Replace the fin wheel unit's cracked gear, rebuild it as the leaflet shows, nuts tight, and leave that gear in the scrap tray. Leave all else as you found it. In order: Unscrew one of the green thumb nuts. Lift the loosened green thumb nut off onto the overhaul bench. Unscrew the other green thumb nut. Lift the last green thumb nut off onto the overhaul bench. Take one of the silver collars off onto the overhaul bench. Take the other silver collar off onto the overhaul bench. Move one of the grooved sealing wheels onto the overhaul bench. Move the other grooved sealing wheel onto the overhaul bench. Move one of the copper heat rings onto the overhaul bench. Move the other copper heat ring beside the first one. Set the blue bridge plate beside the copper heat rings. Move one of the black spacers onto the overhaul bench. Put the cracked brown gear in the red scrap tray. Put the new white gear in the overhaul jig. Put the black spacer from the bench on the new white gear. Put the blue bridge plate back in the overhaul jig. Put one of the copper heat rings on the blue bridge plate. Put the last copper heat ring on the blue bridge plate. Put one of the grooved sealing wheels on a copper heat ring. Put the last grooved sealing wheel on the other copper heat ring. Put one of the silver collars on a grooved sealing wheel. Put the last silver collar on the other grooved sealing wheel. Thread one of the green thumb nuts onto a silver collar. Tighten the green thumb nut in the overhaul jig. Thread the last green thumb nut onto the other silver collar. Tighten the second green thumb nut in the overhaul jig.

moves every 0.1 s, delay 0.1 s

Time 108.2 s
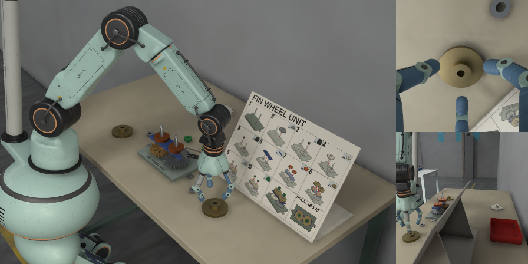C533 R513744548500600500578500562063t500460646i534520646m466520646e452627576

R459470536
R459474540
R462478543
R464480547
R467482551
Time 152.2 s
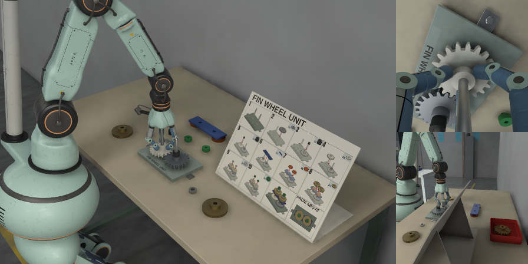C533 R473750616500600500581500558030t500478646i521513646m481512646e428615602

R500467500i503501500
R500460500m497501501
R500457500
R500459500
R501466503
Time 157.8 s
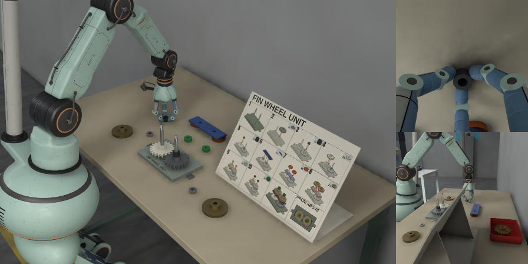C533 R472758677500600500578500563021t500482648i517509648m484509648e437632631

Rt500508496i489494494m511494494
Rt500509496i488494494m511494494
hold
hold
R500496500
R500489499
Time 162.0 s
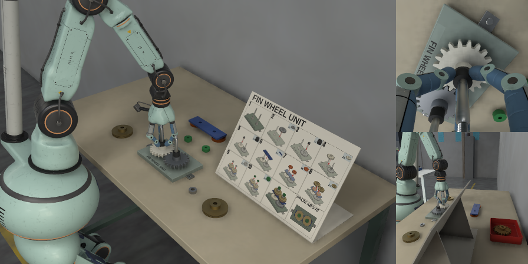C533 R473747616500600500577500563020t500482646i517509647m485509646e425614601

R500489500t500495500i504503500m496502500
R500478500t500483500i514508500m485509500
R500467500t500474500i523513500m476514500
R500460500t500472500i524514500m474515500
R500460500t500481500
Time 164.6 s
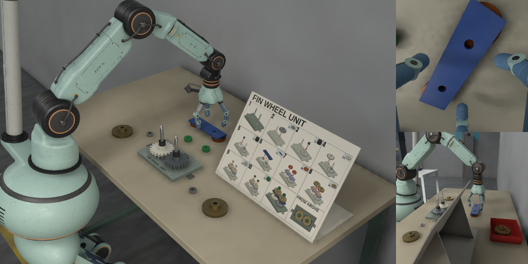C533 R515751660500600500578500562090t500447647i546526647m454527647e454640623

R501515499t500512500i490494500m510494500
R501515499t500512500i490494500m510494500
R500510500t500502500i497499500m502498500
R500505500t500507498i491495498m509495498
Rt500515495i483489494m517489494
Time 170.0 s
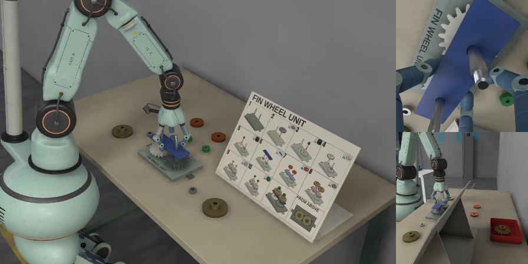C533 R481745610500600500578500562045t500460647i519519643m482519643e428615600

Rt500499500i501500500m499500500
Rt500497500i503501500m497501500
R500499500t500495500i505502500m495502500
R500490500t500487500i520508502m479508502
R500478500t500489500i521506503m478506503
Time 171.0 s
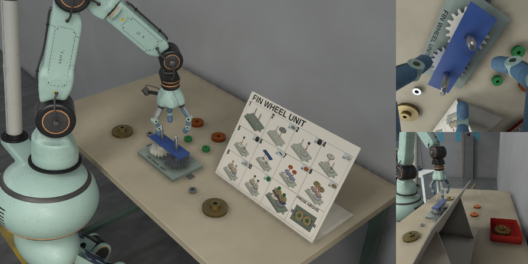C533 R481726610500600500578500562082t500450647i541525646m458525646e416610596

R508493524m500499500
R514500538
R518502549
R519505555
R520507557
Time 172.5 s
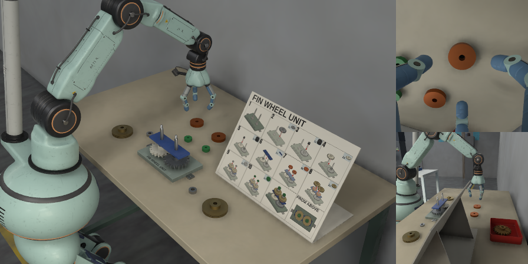C533 R503740671500600500578500562081t500451647i542524647m458524647e445633625

hold
hold
R500513500t500505500i496498500m504497500
R500527499
R500531499t500505500i496498500m504498500
R501526500t500505500i495497500m505498500
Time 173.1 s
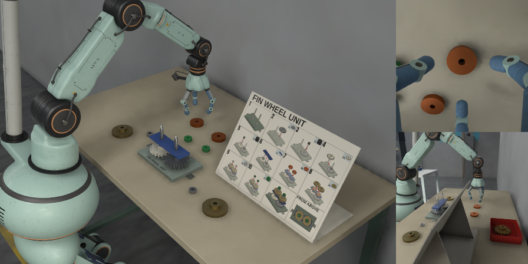C533 R503746671500600500578500562075t500454647i540523647m461522647e447635626

R500523500t500505500m505498500
R500520500t500505500i495497500m504497500
R500515500t500505500i495497500m504497500
R500510500t500505500i495497500m505497500
R500506499t500505500i495497500
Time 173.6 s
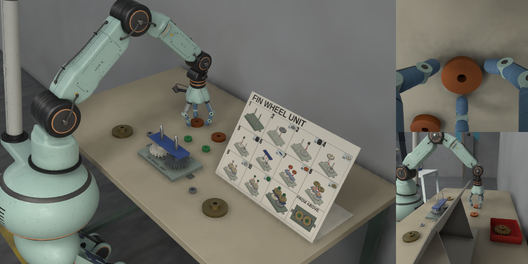C533 R504757671500600500578500562061t500461647i534519647m466519647e451641629

R499503499t500506500i495497500m505498500
Rt500501500i495497500m505498500
Ri495497500m505497500
Ri499499500m504497500
Rt500504499i496498499m503498499
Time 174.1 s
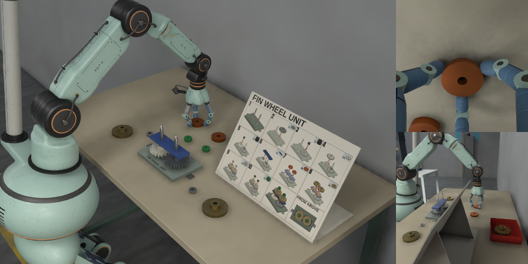C533 R504758671500600501578499562052t500466647i530517647m471517647e451641629

Rt500510498i490494497m509495497
Rt500514496i483491494m515491494
Rt500514495i482490493m517490493
R500502500
R500497500
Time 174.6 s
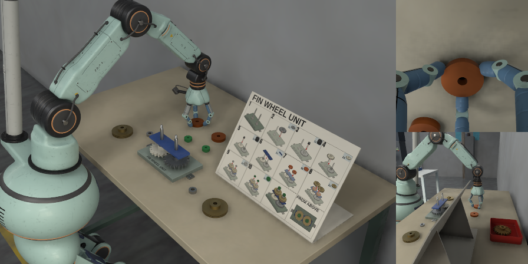C533 R503758671500600501578499562048t500468646i528516646m473516646e451641629

R499490499m516491494
R497475495
R493462488
R487456476
R481457465
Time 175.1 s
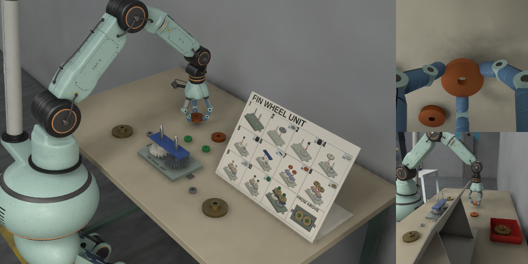C533 R502749669500600500578500562047t500468646i528516646m473516646e447635626

R477462457
R474468454
R473473452
R472476450
R472480449
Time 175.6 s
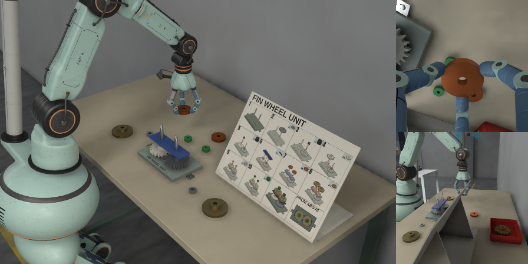C533 R488729643500600501578499562047t500468646i528516646m473516646e425615605

R472483450
R475488455
R478493461
R485499472
R491503483
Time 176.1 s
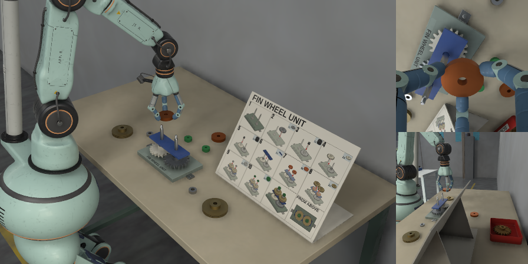C533 R475723621500600501578499562047t500468646i528516646m473516646e410609596

R496503492
hold
hold
hold
R500506499
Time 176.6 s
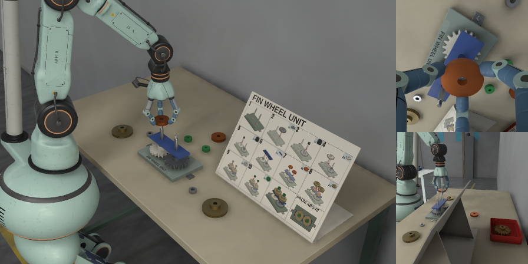C533 R473724617500600500578500562047t500468646i528516646m473516646e408609594

R500513499
R500516500
R500516500
R499521500
R499526500
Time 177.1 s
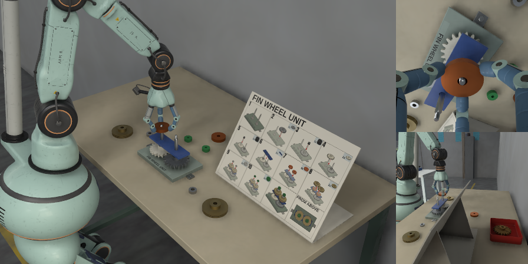C533 R473731617500600500578500562047t500468646i528516646m473516646e412610596

R500524500
R500517500
R499508499
Ri482491493
hold
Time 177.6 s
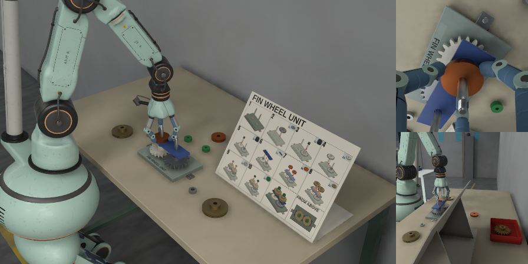C533 R473741616500600500578500562047t500469646i528516646m473516646e420612599

R500500500
R500501500t500509497i487493496m512493496
Rt500503499i495498499m504498499
Rt500499500i501501500m499501500
Rt500497500i503502500m497502500
R500499500t500495500i504502500m496502500
R500489500t500492500i507503500m493504500
R500477500t500495500i505502500
R500467500m497502500
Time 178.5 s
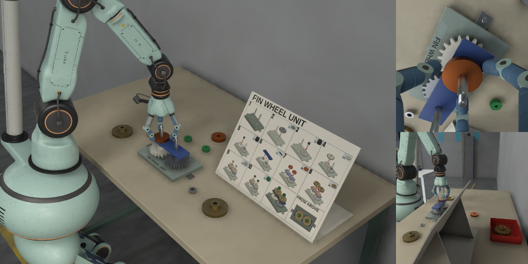C533 R473737616500600500578500562061t500461646i533519646m467520646e418611598

R501463501
R504468502m500500501
R509480505
R524493514
R538504522
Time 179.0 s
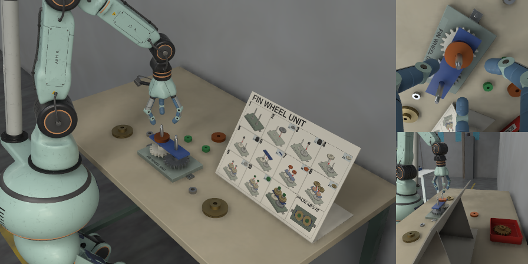C533 R475722618500600500578500562065t500460646i535520646m465521647e409609595

R548513527
R551520530
R552525530
R550527529
R548530528
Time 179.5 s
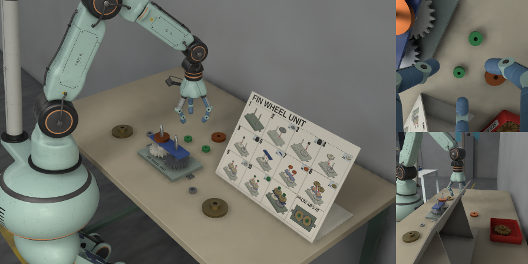C533 R502731633499600499578501562064t500460646i535520646m465521647e434618605

R546533527
R540536523
R530535517
R517529510
R507521504
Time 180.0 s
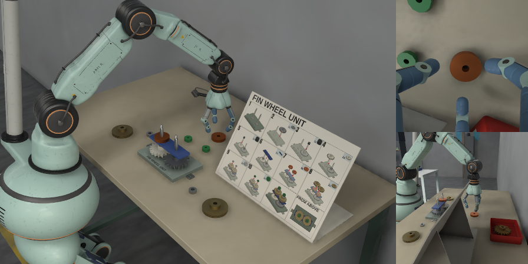C533 R522749645499600500578501562064t500460646i535520646m465521647e456637616

R502510501
hold
hold
R500508499t500504501i496498501m504497500
R500516498
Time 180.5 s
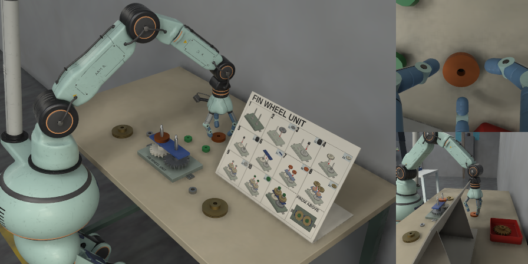C533 R523753645500600500578500562064t500460646i535520646m465521647e459641617

R500516499t500505500i496498500m504497500
R500511500t500506500i495497500m505497500
Rt500506500i495497500m505497500
Rt500501500
Ri500499500m504497500
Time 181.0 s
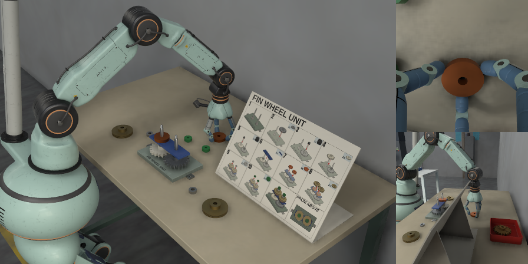C533 R524758645501600500578499562052t500466647i530517647m471516647e460643618

Rt500506498i494496498m506497498
Rt500513496i487493496m512494496
Rt500517494i482490493m517491493
Rt500515495
hold
R500498499m515490494
R499491499
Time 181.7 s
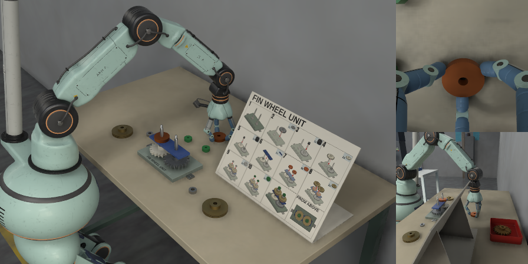C533 R523758645500600500578499562048t500469646i529517646m473516646e460643618

R492479498
R482469494
R470463488
R461463483
R456464476
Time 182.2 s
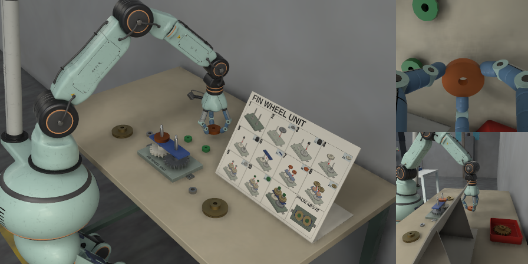C533 R516747642500600500578500562048t500469646i529517646m473516646e452633614

R457466470
R461469464
R465472459
R470474453
R476477451
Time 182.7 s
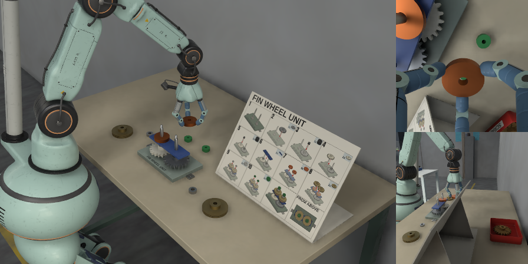C533 R494730625501600501578499562048t500469646i529517646m473516646e429615602

R483484453
R489490458
R494498470
R497504482499500500500
R500504491
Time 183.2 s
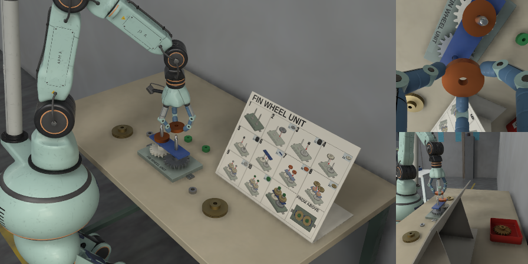C533 R485723603500600501578499562048t500469646i529517646m473516646e415610595

hold
R500500500
hold
hold
hold
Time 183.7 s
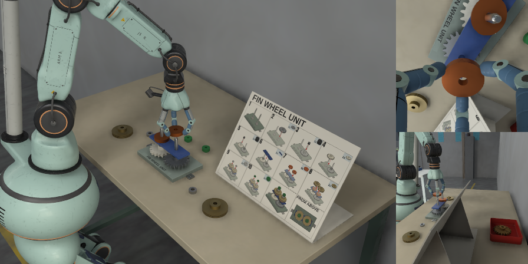C533 R485724601500600500578500562048t500469646i529517646m473516646e416610595

R501505499
R501512498
R500515499
R500516500
R499522500
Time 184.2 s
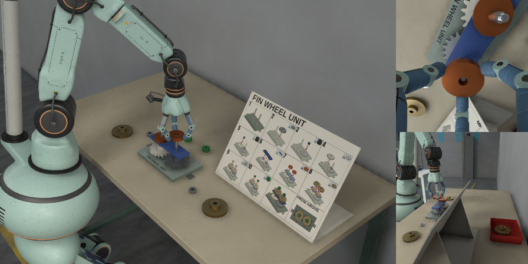C533 R485729600500600500578500562048t500469646i529517646m473516646e419611595

R499527500
R500523500
R500516500
R499508499
hold
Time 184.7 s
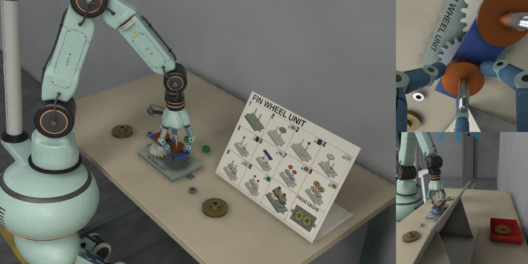C533 R485741600500600500578500562048t500469646i529517646m473516646e427614597

R500500500
hold
R500501500t500510497i487492496m511492496
Rt500503499i496497499m504497499
Rt500499500i501501500m499501500
Rt500497500i503502500m497502500
R500499500t500496500i504503500m496503500
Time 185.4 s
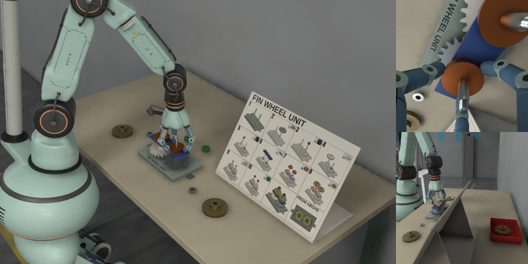C533 R485741600501600500578500562051t500467646i530518646m472517646e427614597

R500490500t500493500i506503500m494503500
R500478500i504502500
R500468500i502500500
R500464500t500499500
R498471503
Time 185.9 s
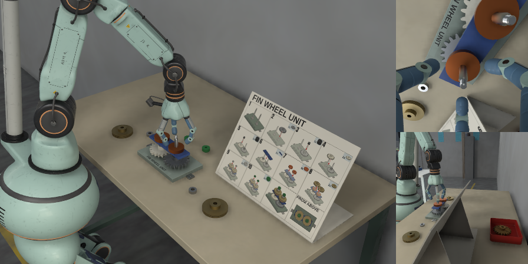C533 R485730600501600500578500562064t500460646i535520646m466520646e421612596

R493482507500500501500m500500501
R482492519
R471497530
R462499539i500500501
R457500544
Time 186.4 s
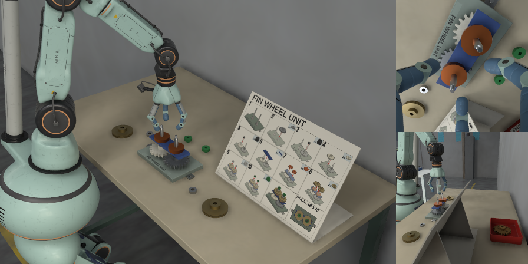C533 R476723610500600500578500562064t500460646i535520646m465520647e410609595

R455502546
R455503545
R456504545
R456506545
R456509545
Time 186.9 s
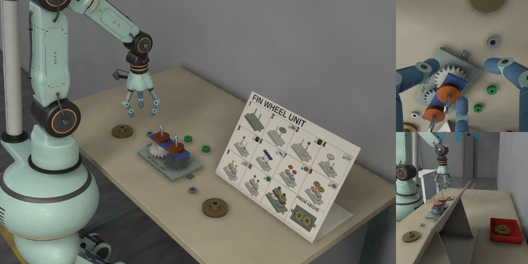C533 R452725634501600499578500562064t500460646i535520647m466520647e402608590

R458511543
R464515537
R472519529500500501500
R483520517
R493518507
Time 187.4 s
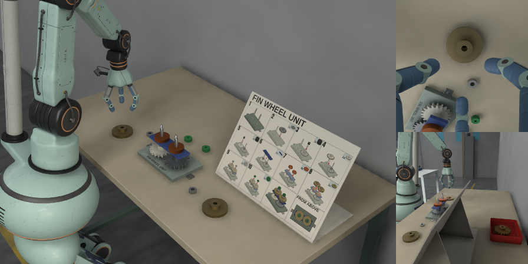C533 R434732654501600499578500562064t500460646i535520647m466520647e407609597

R499510501
R500503500
R500500500501500500500
hold
hold
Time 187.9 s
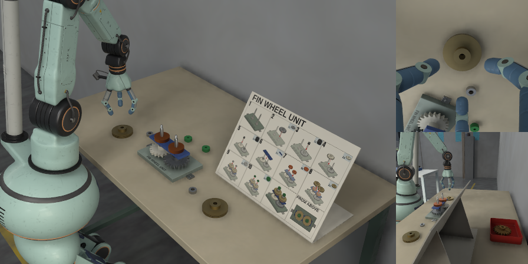C533 R433736654500600500578500562064t500460646i535520647m466520647e409610601

R500512500t500505500i495498500m505497500
R500523500
R500526500t500505500i495497500m505497500
R500524500t500505500i495497500m505497500
R500522500t500505500i495497500m505497500
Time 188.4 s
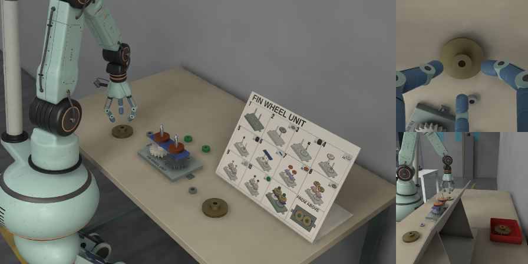C533 R433745655500600500578500562053t500465646i530517647m471517647e413612607

R500520500t500505500i495497500m505497500
R500518500t500505500i495497500m505497500
R500515500t500504500i495497500m505497500
R500511499t500504500i495497500m505497500
R500507499t500504500i495497500m505497500
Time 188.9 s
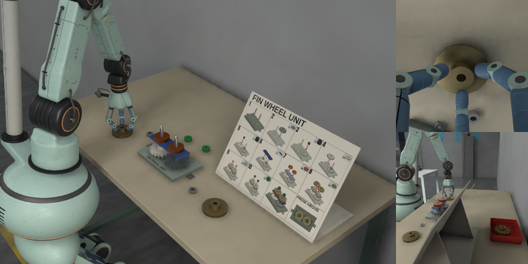C533 R433755655500600500578500562036t500473646i523513647m478513647e417616616

R500504500t500504500i495497500m505497500
Rt500502500i499500500m501500500
R499502500t500505498i492496496m508496496
Rt500511495i484491492m516491492
Rt500516493i479488488m521488488
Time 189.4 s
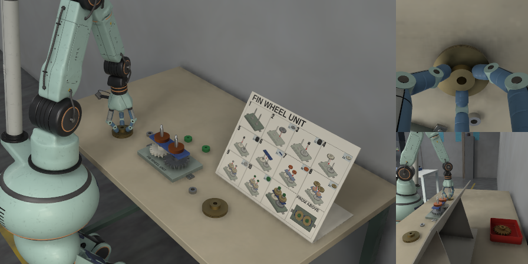C533 R433756655500600500578500562030t500476646i520511646m481511646e418616617

Ri480488489
hold
R500500500i481488490
R500495500
R500486499
R505470495
R512457489
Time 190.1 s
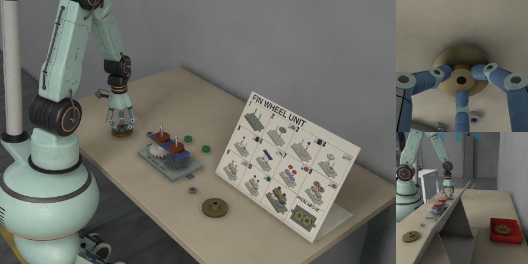C533 R433754654500600500578500562028t500477646i519510646m482511646e417615616

R523453479
R532453471
R538458465t500515493i479490489m518488490
R541466461
R545472458
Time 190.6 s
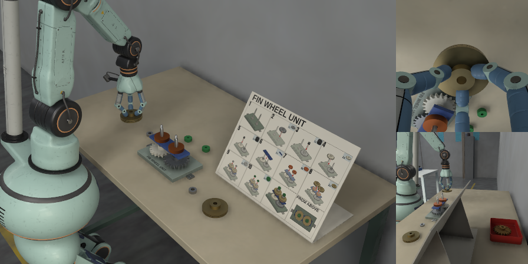C533 R446731642500600501578500562028t500477646i520510646m482511646e406608594

R546476459
R542483461
R537489465
R526497475
R517502485
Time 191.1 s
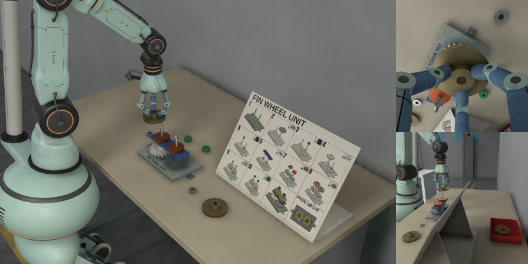C533 R468720621500600501578500562028t500477646i519510646m482510646e403608593

R509503492
hold
hold
hold
R500504501
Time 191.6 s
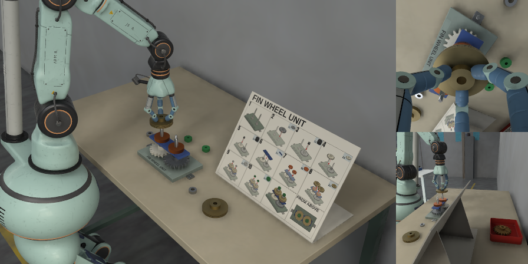C533 R473721617500600500578500562028t500477646i519510646m482510646e406608594

R500510501
R500513500
R500513500
R500516500
R499519500
